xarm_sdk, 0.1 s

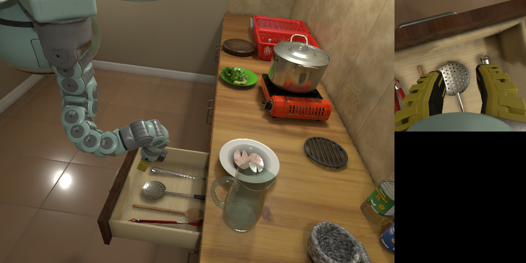R 351 149 178, -39 -10 -91, -60 78 17, 41. Camera 972 -169 932, -56 52 -65, 62 78 9
arm.set_servo_cartesian([351.3, 149.0, 178.4, 169.4, -21.6, -138.6])
arm.set_gripper_position(401)

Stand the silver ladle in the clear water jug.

arm.set_servo_cartesian([324.6, 180.9, 157.4, 172.0, -23.3, -136.1])
arm.set_gripper_position(386)
